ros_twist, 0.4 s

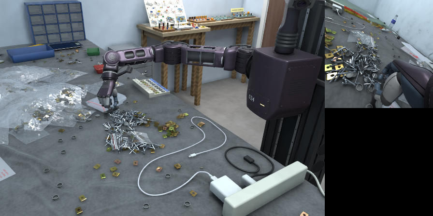R 599 -260 22, -17 12 -98, 62 78 -1, 2, tips 15 29 90, 15 50 92, 6 36 62, -8 34 55, -18 33 50. Base. Camera 726 705 512, -29 -84 -45, -95 32 1

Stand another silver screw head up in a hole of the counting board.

twist: {linear: {x: -0.001, y: 0.002, z: -0.038}, angular: {x: 0.00, y: 0.00, z: 0.00}}
gripper: {position: 0.002}
thumb: {thumb_x: 0.000, thumb_y: 0.000, thumb_z: 0.000}
index: {index_x: 0.000, index_y: 0.000, index_z: 0.000}
middle: {middle_x: 0.000, middle_y: 0.000, middle_z: 0.000}
ring: {ring_x: 0.000, ring_y: 0.000, ring_z: 0.000}
little: {little_x: 0.000, little_y: 0.000, little_z: 0.000}
cmd_vel: {linear: {x: 0.000, y: 0.000}, angular: {z: 0.000}}
